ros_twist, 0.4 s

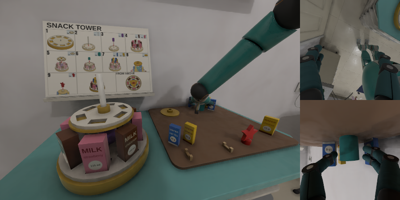R 483 -643 51, 35 -79 -50, 92 40 0, 60, tips 0 -39 145, 12 38 146, -12 38 146. L 312 325 322, 0 0 -100, 0 -100 0, 126, tips 0 75 145, 12 -74 147, -12 -74 147. Base. Head -35 18. Camera 184 -53 263, 78 -54 -31, -57 -82 0

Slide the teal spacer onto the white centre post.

right_twist: {linear: {x: 0.001, y: 0.000, z: -0.020}, angular: {x: 0.00, y: 0.01, z: 0.02}}
right_gripper: {position: 0.054}
right_thumb: {thumb_x: 0.000, thumb_y: -0.001, thumb_z: 0.003}
right_index: {index_x: 0.000, index_y: -0.003, index_z: 0.000}
right_middle: {middle_x: 0.000, middle_y: -0.002, middle_z: 0.000}
left_twist: {linear: {x: 0.000, y: 0.000, z: 0.000}, angular: {x: 0.00, y: 0.00, z: 0.00}}
left_gripper: {position: 0.126}
left_thumb: {thumb_x: 0.000, thumb_y: 0.000, thumb_z: 0.000}
left_index: {index_x: 0.000, index_y: 0.000, index_z: 0.000}
left_middle: {middle_x: 0.000, middle_y: 0.000, middle_z: 0.000}
cmd_vel: {linear: {x: 0.000, y: 0.000}, angular: {z: 0.000}}
head: {pan: 0.00, tilt: 0.00}
